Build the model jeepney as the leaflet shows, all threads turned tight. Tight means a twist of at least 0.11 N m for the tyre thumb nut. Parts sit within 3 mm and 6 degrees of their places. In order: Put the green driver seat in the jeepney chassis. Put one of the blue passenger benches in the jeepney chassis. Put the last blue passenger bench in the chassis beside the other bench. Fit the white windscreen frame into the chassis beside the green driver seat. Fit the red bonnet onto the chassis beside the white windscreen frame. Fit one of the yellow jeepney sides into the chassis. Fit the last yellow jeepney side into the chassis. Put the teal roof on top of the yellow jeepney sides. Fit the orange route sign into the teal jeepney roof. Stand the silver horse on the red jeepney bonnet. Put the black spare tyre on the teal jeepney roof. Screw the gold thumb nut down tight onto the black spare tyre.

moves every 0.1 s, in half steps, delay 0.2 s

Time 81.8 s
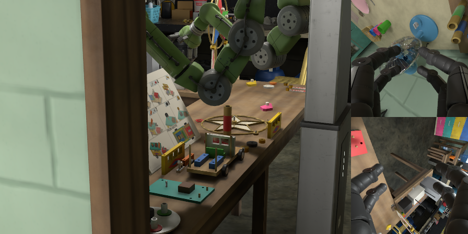C516 R494601833448571548435431532082t518451647i518549647m482549647r482451646e578588754 L421590670430571509541550423027t518521646i518478647m482478647r482521647e525594657

R504574500490500492500
R504582500486500485500
R505584497483500480500
R505580497479500478500
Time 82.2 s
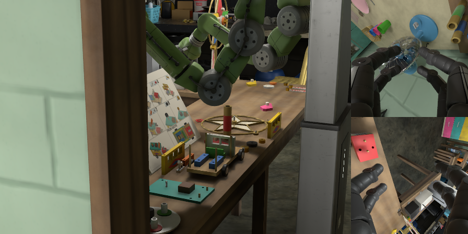C516 R495615832453576544432437536082t518451647i518549647m482549647r482451646e578589753 L421591670430571509541550423027t518521646i518478647m482478647r482521647e525594657

R502574499478500476500
R500568500477500475500
R500562500477500475500
R500556500478500476500
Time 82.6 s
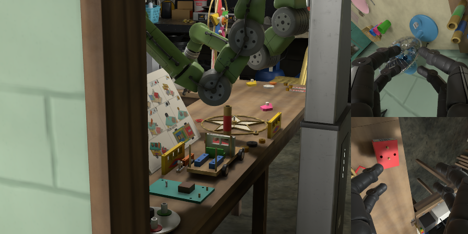C516 R496635832470591529421459546082t518451647i518549647m482549647r482451646e570587761 L421591670430571509541550423027t518521646i518478647m482478647r482521647e525594657

R501552502478500476500
R499548503478500476500
R500546500478500476500
R500538500480500480500
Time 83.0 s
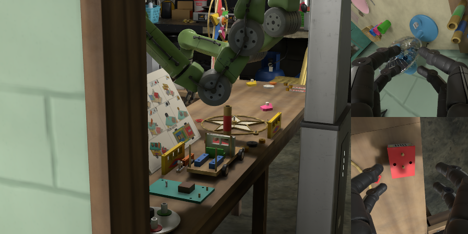C516 R496648832487598512416483551082t518451647i518549647m482549647r482451646e560583771 L421591670430571509541550423027t518521646i518478647m482478647r482521647e525594657

R500528500485500484500
R502514499492500491500
hold
hold
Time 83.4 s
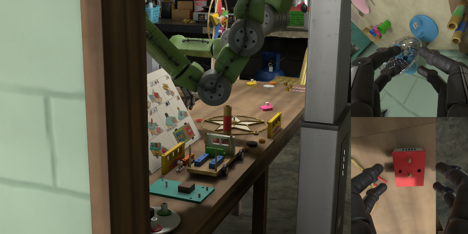C516 R496654832499600500415499552082t518451647i518549647m482549647r482451646e552578778 L421591671430571509541550423027t518521646i518478647m482478647r482521647e525594657

hold
R500498500500500500500
R500498500
R500506500
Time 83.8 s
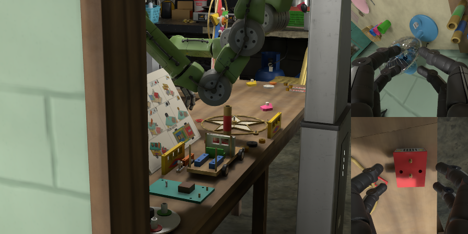C516 R496655832500600500415500552082t518451647i518549647m482549647r482451646e551577779 L421590670430571509541550423027t518521646i518478647m482478647r482521647e525594657

R500522500
R500532500
R501536502
R502530499
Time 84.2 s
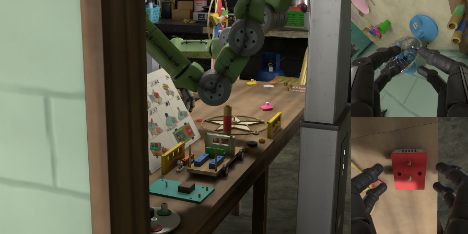C516 R496658832500600500415500552082t518451647i518549647m482549647r482451646e550577780 L421591671430571509541550423027t518521646i518478647m482478647r482521647e525594657

R502520499
R502510499
hold
hold
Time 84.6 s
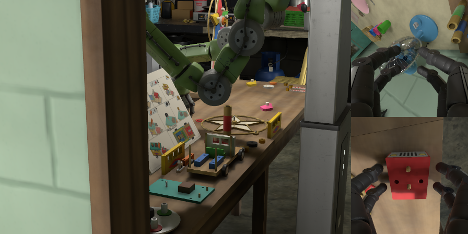C516 R496664832500600500415500552082t518451647i518549647m482549647r482451646e549577782 L421591671430571509541550423027t518521646i518478647m482478647r482521647e525594657

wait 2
Rt500505499i500494500m500494500r500506500
R502498496t500511499i500489500m500489500r500512500
Rt500511500i500488500m500488500r500512500
Rt500509500i500488500m500488500r500512500
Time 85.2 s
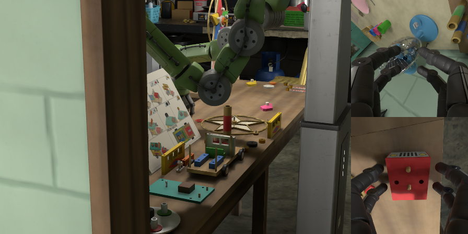C516 R496664832500600500415500552073t518456646i518545647m482545647r482456646e549577781 L421591671430571509541550423027t518521646i518478647m482478647r482521647e525594657

Rt500504500i500495500m500495500r500505500
Rt500504500i500499500m500499500r500501500
Rt500505499i500492499m500492499r500508499
Rt500515497i500477495m500477495r500523495
R502490499t500524494i500464489m500464489r500536489
R502480499t500526493i500462487m500462487r500538487
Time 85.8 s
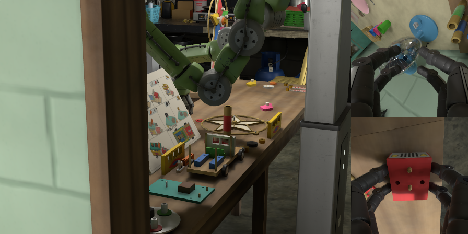C516 R496664832500600500415500552056t518464646i518537647m482537647r482464646e549577781 L421591670430571509541550423027t518521646i518478647m482478647r482521647e525594657

R503468498
R503460498r500537487
R502460499
R502468499
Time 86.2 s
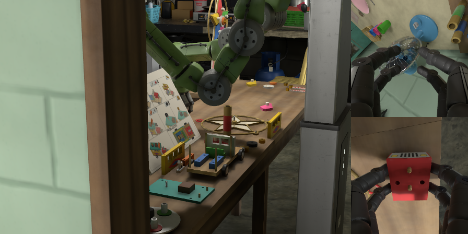C516 R496659832500600500415500552054t518465646i518535646m482535646r482466646e551577780 L421591671430571509541550423027t518521646i518478647m482478647r482521647e525594657

R502482499
hold
hold
R505482490501490502500
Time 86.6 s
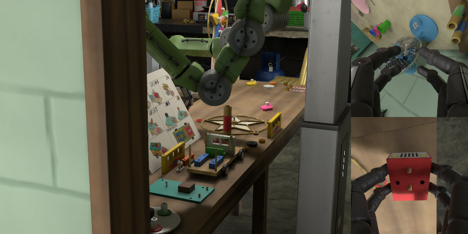C516 R496654832500600500415500552054t518465646i518535646m482535646r482466646e551577779 L421591670430571509541550423027t518521646i518478647m482478647r482521647e525594657

R512464478502478503500
R519450471504468502500
R522440464507460503500
R527430457508454505500e542520454
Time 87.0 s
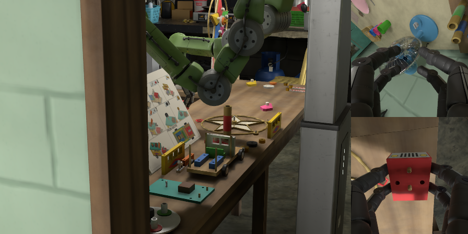C516 R497649829498600501409498542054t518465646i518535646m482535646r482466646e556579774 L421591671430571509541550423027t518521646i518478647m482478647r482521647e525594657

R531424452509448506500e545520452
R531422449510444505500
R531424444513442506500
R528432439516442506500
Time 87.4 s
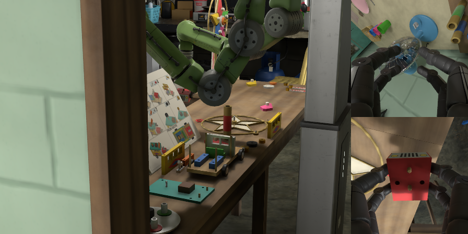C516 R502636821493600506401493512054t518465646i518535646m482535646r482466646e563582766 L421591670430571509541550423027t518521646i518478647m482478647r482521647e525594657

R524438434516442506500
R521448429516442506500
R517460427518442505500
R513472425519444507500
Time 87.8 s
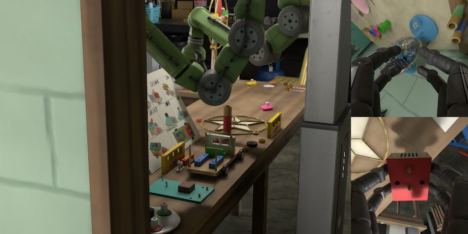C516 R508620808484598513406489468054t518465646i518535646m482535646r482466646e575584754 L421591670430571509541550423027t518521646i518478647m482478647r482521647e525594657

R512484423519442507500
R512496423518442505500
R515506424518442505500
R521516429518444503500
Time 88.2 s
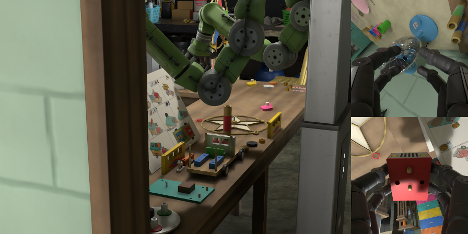C516 R510614792472594518429492430054t518465646i518535646m482535646r482466646e588587744 L421591670430571509541550423027t518521646i518478647m482478647r482521647e525594657

R528526432516444499500
R532536434517442496500
R534542435516442495500
R537546436513444491500
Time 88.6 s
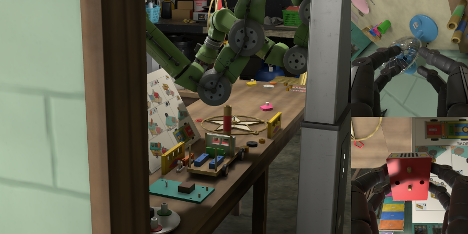C516 R514617776463591517466503406054t518465646i518535646m482535646r482466646e604588737 L421591670430571509541550423027t518521646i518478647m482478647r482521647e525594657

R539550435511444488500
R541550431507444486500
R541548426505446485500
R539546420504446483500
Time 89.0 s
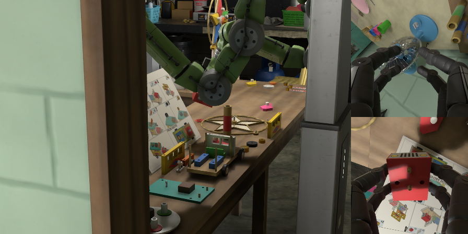C516 R522627762463592511510515402054t518465646i518535646m482535646r482466646e618587737 L421591670430571509541550423027t518521646i518478647m482478647r482521647e525594657

R537542414503446482500
R532538410501448480500
R530534409500450478500e467516552
R524530415503454479500e452520540
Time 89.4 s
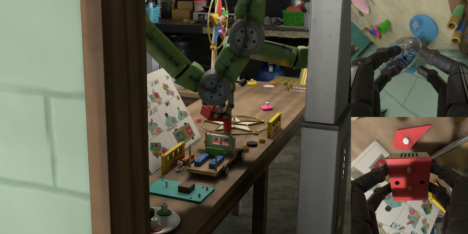C516 R532639741474597500555514418054t518465646i518535646m482535646r482466646e623585749 L421590670430571509541550423027t518521646i518478647m482478647r482521647e525594657

R518526424504456481500e442518525
R512520438504460481500e442516509
R507516452505466482500
R503512467506472487500
